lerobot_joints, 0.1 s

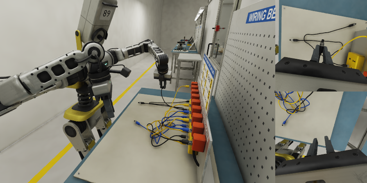R joints 100 88 -71 125 104 -102 14, 328 -348 262, 18 7 -98, 42 -91 1, 24. L joints 109 42 -110 108 -88 95 -33, 429 231 162, 3 32 -95, 100 -9 0, 14. Torso joints 443. Base. Camera 553 -764 530, -27 88 -38, 95 30 0
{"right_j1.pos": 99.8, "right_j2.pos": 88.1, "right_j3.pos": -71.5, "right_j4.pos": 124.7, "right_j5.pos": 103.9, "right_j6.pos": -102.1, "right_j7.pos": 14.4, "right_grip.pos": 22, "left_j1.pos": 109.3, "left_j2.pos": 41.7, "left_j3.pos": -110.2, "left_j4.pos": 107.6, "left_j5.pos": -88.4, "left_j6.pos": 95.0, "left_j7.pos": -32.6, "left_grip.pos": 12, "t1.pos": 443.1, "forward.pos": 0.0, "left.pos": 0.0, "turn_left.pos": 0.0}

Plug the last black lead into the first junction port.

{"right_j1.pos": 99.8, "right_j2.pos": 88.0, "right_j3.pos": -71.4, "right_j4.pos": 124.7, "right_j5.pos": 104.0, "right_j6.pos": -102.2, "right_j7.pos": 14.5, "right_grip.pos": 22, "left_j1.pos": 111.0, "left_j2.pos": 38.7, "left_j3.pos": -110.9, "left_j4.pos": 107.5, "left_j5.pos": -94.2, "left_j6.pos": 93.0, "left_j7.pos": -49.5, "left_grip.pos": 0, "t1.pos": 442.9, "forward.pos": 0.0, "left.pos": 0.0, "turn_left.pos": 0.0}
